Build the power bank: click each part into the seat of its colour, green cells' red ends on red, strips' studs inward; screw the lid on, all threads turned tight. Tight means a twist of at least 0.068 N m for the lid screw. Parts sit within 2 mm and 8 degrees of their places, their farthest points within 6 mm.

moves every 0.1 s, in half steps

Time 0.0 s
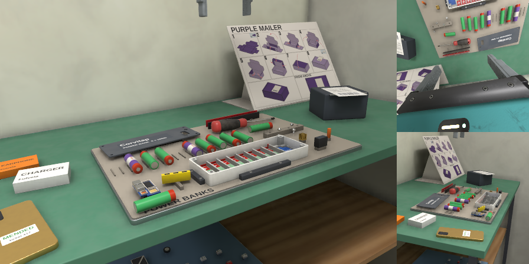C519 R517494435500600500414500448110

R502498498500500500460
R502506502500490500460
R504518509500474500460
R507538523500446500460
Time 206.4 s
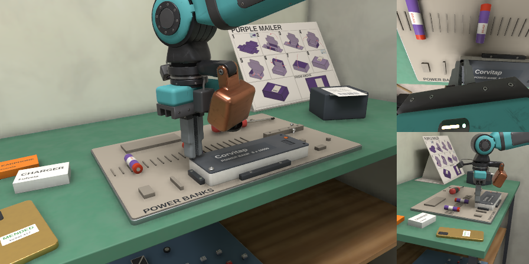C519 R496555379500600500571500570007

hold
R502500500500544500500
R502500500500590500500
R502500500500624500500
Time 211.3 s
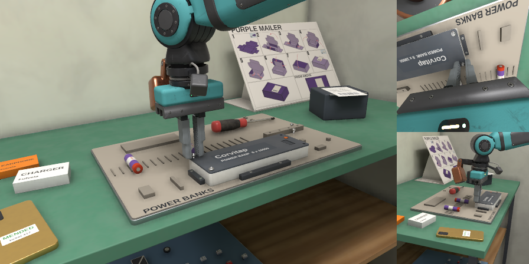C519 R496556379501600500415501447013

R502496500498368502500
R502498498500366502500
R502498498500366500500
R502498498500366500500
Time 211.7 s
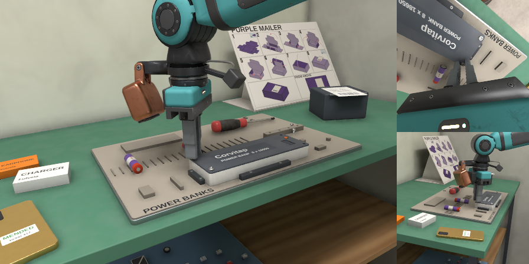C519 R496555379500600501480501402013

R502498500500366500500
R502498500498366500500
R502498500500366500500
R502498500500368500500
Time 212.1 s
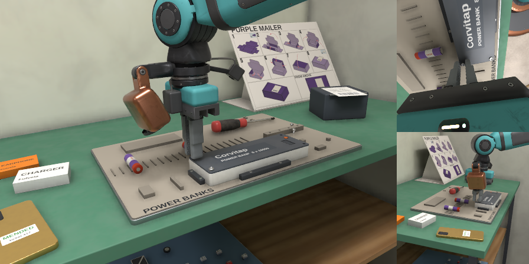C519 R496555379500600500558500418013

R502498500500368500500
R502498498500366500500
R500498498500366500500
R500498498500366500500
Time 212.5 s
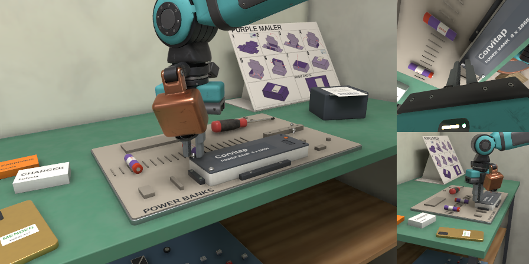C519 R496555379499600500599501486013

R502498500500366500500
R502498500500366500500
R502498500500388500487
R502498498500430500500
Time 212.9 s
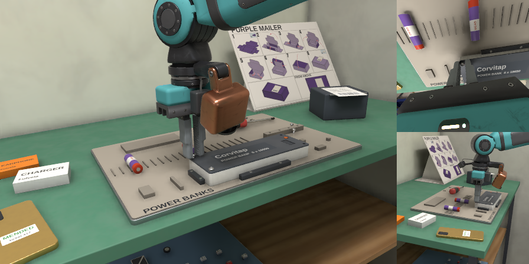C519 R496555379499600499580501561010

hold
hold
R502498500502520500500
R502498500502564500500
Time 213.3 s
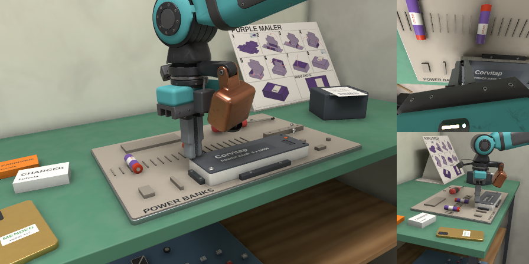C519 R496555379499600500572501569007

R502498500500604498500
R502498500500626500500
R502498500500632500500
R502498500500634500500
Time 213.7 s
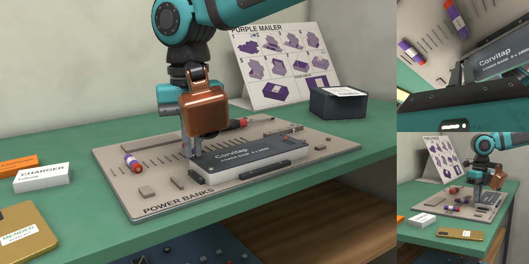C519 R496555379500600500600500508007

R502498500500634502500
R502498500500634502500
R502498500500634502500
R502498500500634500500
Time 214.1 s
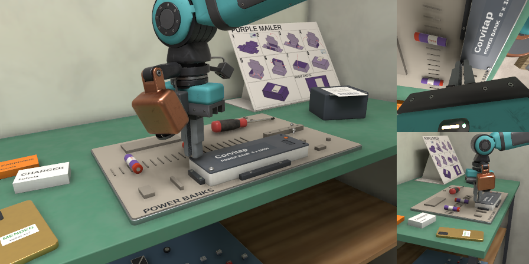C519 R496555379500600500574500432007

R502498500500634500500
R500498500502634500500
R500498500502634500500
R500498500502632500500
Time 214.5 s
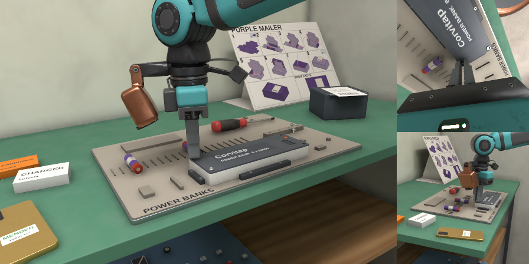C519 R496555379501600500501500400007

R500498500502632502500
R500498500502634502500
R500498502502634500500
R500498502502634500500
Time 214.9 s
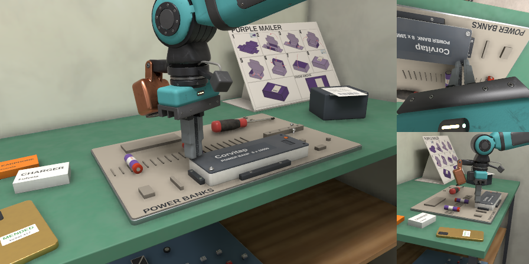C519 R496555379500600500428500431007

R500498502502634500500
R502498502502634500500
R502498502502634500500
R502498502502634500500
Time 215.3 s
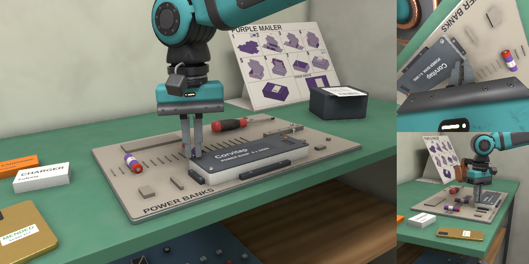C519 R496555379500600499400500505007

R502498502502634500500
R502498502502632500500
R502498502502632498500
R502498502500634498500
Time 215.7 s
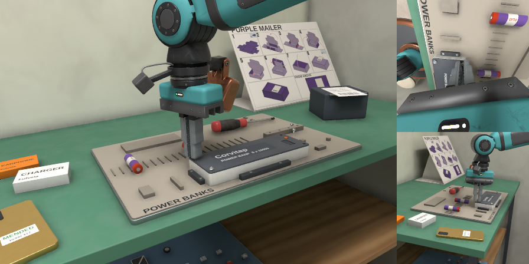C519 R496555379500600500435500576007

R502498502500634498500
R502498502500634500500
R502498502502630500500
R502498500502596500500
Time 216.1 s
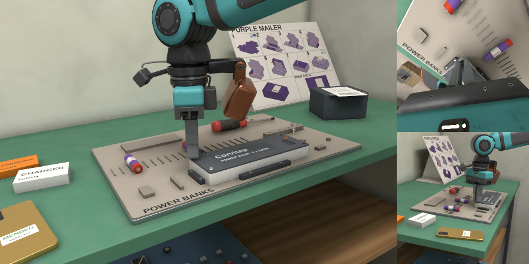C519 R496555379500600499511501599007

R502498500500552500500
R504498499500518500500
hold
hold
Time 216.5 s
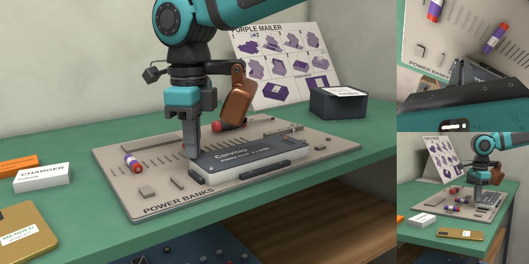C519 R496555379500600500534500594007

R502498500500500500500
hold
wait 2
R502498500500492500510
R502498500500456500506
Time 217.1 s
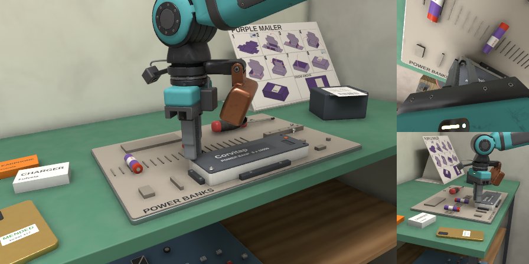C519 R496555379500600500531500595016

R502500500500414500500
R502498500500382500500
R502498498500370500500
R502498498502368500500
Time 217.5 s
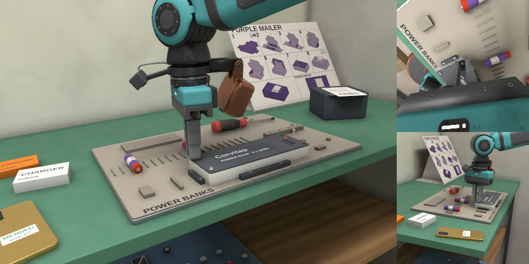C519 R496556379500600499464501593013

R502498498502366500500
R502498500500366502500
R502498500500366500500
R502498500500366500500
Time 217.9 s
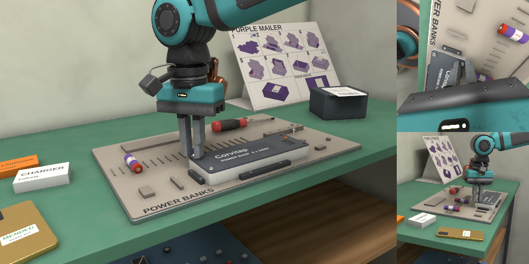C519 R496556379501600500407501537013

R502498498500366500500
R502498498500366502500
R502498500500368502500
R502496500500368502500
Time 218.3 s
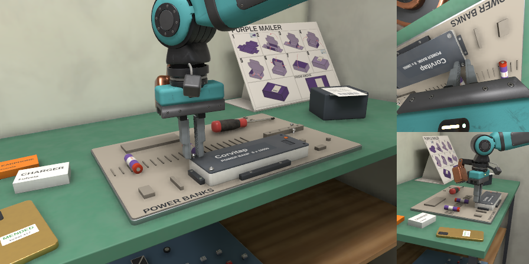C519 R496556379500600500409500458013

R502498500500366500500
R502498500500366500500
R502498500500366500500
R502498500500366500500
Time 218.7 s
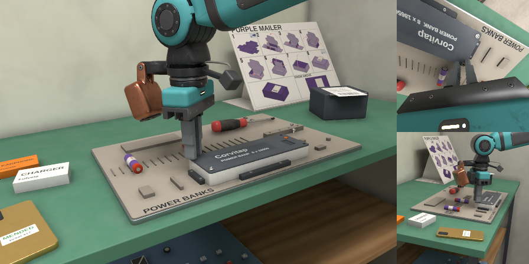C519 R496556379500600500468500405013

R502498498500366500500
R502498498500366500500
R502498498500366500500
R502498500498366500500
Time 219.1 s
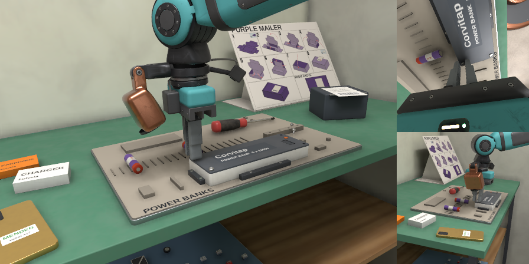C519 R496556379500600501548501412013

R502498500498368500500
R502498500500368500500
R502498498500366500500
R502498498500366500500
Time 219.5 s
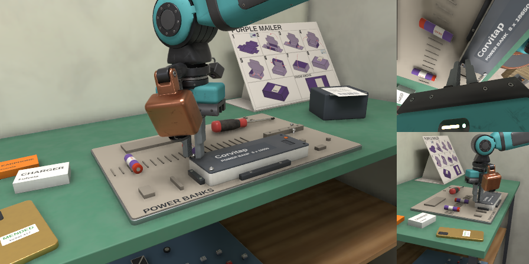C519 R496556379500600500597500474013

R500498500500366500500
R500498500500366500500
R502498500500366500500
R502498498500384500487
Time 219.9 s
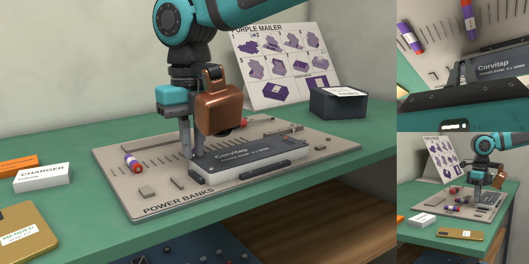C519 R496556379500600500585501552013

R502498498500426500500
hold
hold
R502498500502516500500
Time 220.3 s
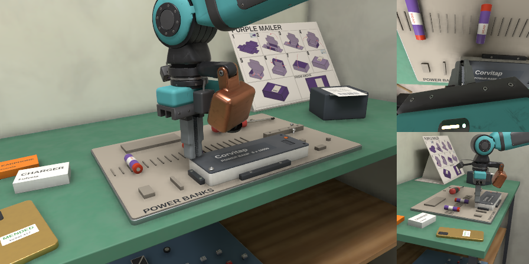C519 R496556379500600499571501570007

R502498500500558500500
R502498500500600500500
R502498500500626500500
R502498500500632500500
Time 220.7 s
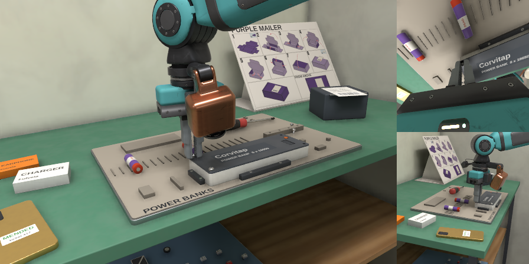C519 R496556379500600500598500519007

R502498500500632500500
R502498500500632500500
R502498500500634500500
R502498500500634500500
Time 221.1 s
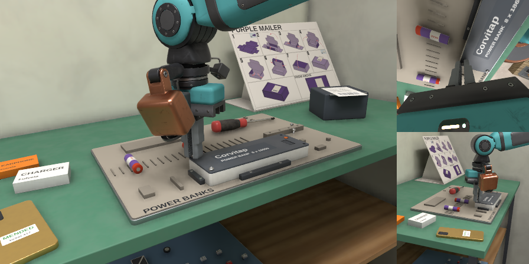C519 R496556379500600500581500442007

R502498500500634500500
R502498500500634500500
R502498500500634500500
R502498500502634500500
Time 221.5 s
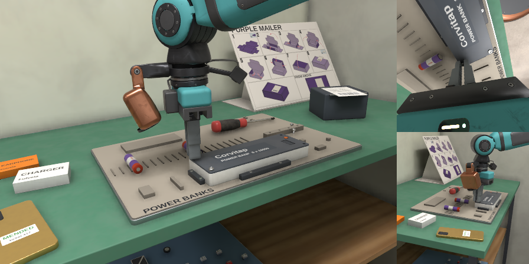C519 R496556379500600500513500401007

R502498500502634500500
R502498500502634500500
R502498500502634500500
R502498500502632500500
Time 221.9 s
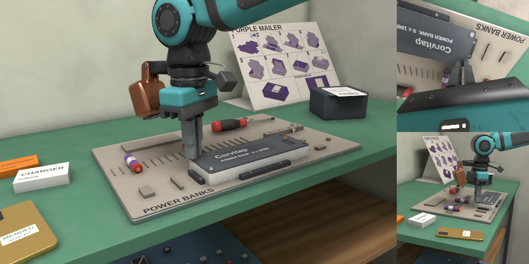C519 R496556379500600500437500422007

R502498500502632500500
R502498500502634500500
R502498500502634500500
R502498500500634500500
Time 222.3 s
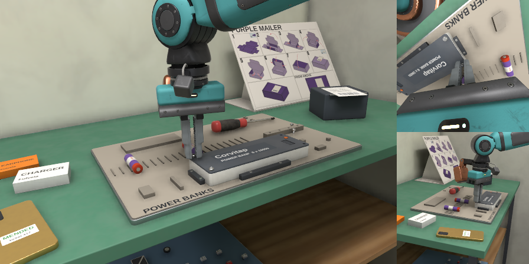C519 R496556379500600500400500493007

R502498502500634500500
R502498502500634500500
R502498502500634498500
R502498500500634498500
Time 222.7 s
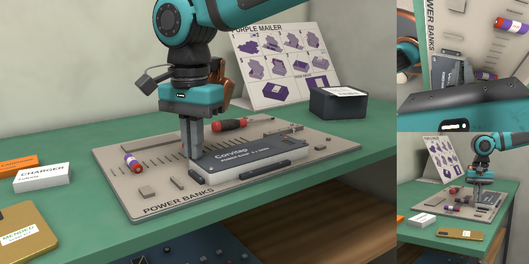C519 R496556379500600499426500568007

R502498500500634498500
R502498500500632498500
R502498500500632498500
R502498500500632500500
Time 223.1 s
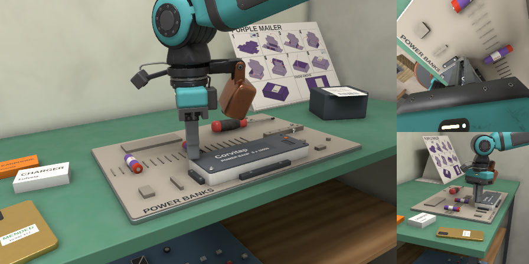C519 R496556379500600500498500600007

R502498500500602500500
R502498500500558500500
hold
hold
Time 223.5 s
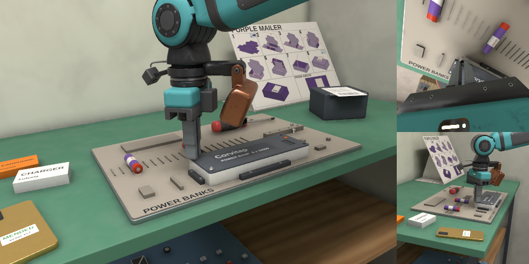C519 R496556379500600500533500594007

hold
R502498500500454500510
R502498500500410500506
R502496500500376500500
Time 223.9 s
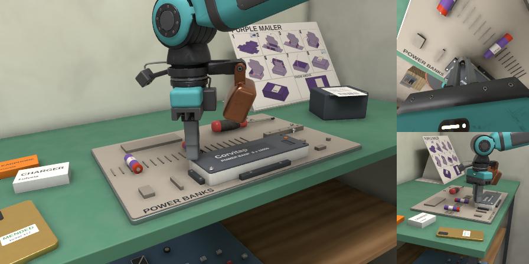C519 R496556379500600499502501600013

R502496500500368500500
R502498498500366500500
R502498498500366500500
R502498498500366502500
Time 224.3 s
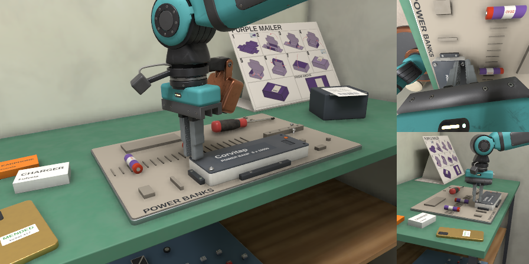C519 R496556379501600499428501570013

R502498500500366502500
R502498500500366502500
R502498500502366500500
R502498500500366500500
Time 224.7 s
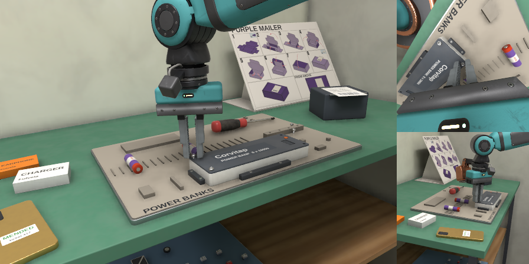C519 R496556379501600500400501496013

R502498498500366502500
R502498500500366502500
R502498498500366502500
R502498500500368500500
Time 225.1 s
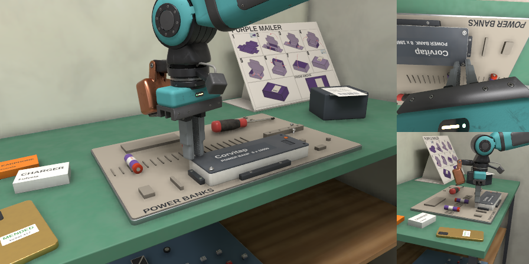C519 R496556379500600500435500424013

R502498500500368500500
R502498500500366500500
R502496498500366500500
R502498498500366500500
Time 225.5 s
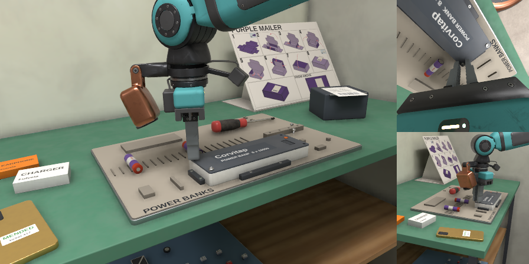C519 R496556379500600500510500401013

R502498500500366500500
R502498500500366500500
R502498500500366500500
R502498498500368500500
